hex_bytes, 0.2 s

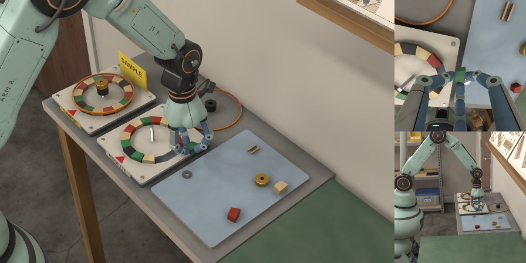R -23 943 930, 8 100 -4, 36 -6 -93, 16, tips 0 -19 146, 15 10 145, -11 6 143. Base. Camera 1002, 0 69 72, 100 1 0

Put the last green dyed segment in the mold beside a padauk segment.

74C6F28167AE84F632FCE800800800800800800800800800800800800
